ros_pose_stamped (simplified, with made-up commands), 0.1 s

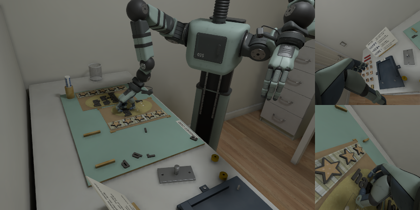R 420 -277 18, 0 0 -100, 85 -53 0, 22, tips 13 15 90, 13 63 92, 5 36 61, -8 34 54. L 505 295 346, 0 0 -100, -100 0 0, 81, tips 13 10 103, 18 -89 104, 3 -89 105, -11 -90 102. Base. Camera 1115 298 584, -75 -43 -50, -52 85 5
right_pose: {position: {x: 0.4205, y: -0.2772, z: 0.0181}, orientation: {x: 0.874, y: 0.487, z: 0.001, w: 0.002}}
right_gripper: {position: 0.0219}
right_thumb: {thumb_x: 0.0133, thumb_y: 0.0154, thumb_z: 0.0903}
right_index: {index_x: 0.0134, index_y: 0.0634, index_z: 0.0920}
right_middle: {middle_x: 0.0054, middle_y: 0.0364, middle_z: 0.0610}
right_ring: {ring_x: -0.0082, ring_y: 0.0339, ring_z: 0.0539}
left_pose: {position: {x: 0.5046, y: 0.2955, z: 0.3464}, orientation: {x: 0.707, y: -0.707, z: 0.000, w: 0.001}}
left_gripper: {position: 0.0806}
left_thumb: {thumb_x: 0.0126, thumb_y: 0.0103, thumb_z: 0.1033}
left_index: {index_x: 0.0177, index_y: -0.0890, index_z: 0.1043}
left_middle: {middle_x: 0.0034, middle_y: -0.0895, middle_z: 0.1053}
left_ring: {ring_x: -0.0106, ring_y: -0.0901, ring_z: 0.1021}
base: {forward: 0.0000, left: 0.0000, turn_left: 0.000}

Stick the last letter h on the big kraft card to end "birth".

right_pose: {position: {x: 0.4207, y: -0.2776, z: 0.0355}, orientation: {x: 0.874, y: 0.487, z: 0.001, w: 0.002}}
right_gripper: {position: 0.0220}
right_thumb: {thumb_x: 0.0132, thumb_y: 0.0156, thumb_z: 0.0901}
right_index: {index_x: 0.0132, index_y: 0.0635, index_z: 0.0919}
right_middle: {middle_x: 0.0055, middle_y: 0.0366, middle_z: 0.0613}
right_ring: {ring_x: -0.0082, ring_y: 0.0342, ring_z: 0.0551}
left_pose: {position: {x: 0.5044, y: 0.2954, z: 0.3465}, orientation: {x: 0.707, y: -0.707, z: -0.001, w: 0.001}}
base: {forward: -0.0002, left: -0.0001, turn_left: 0.000}
